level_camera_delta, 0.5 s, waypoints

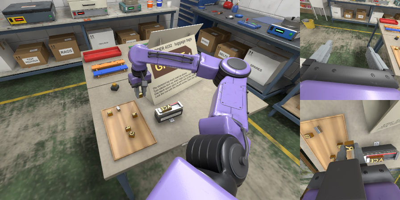R -48 468 502, -2 100 0, 90 1 44, 24. L -499 221 -97, -50 34 80, 86 12 49, 94. Base. Head -50 46. Camera 1457, 0 71 70, 100 0 0

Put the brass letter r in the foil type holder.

R609494481500372499476 L500500500 B499500500
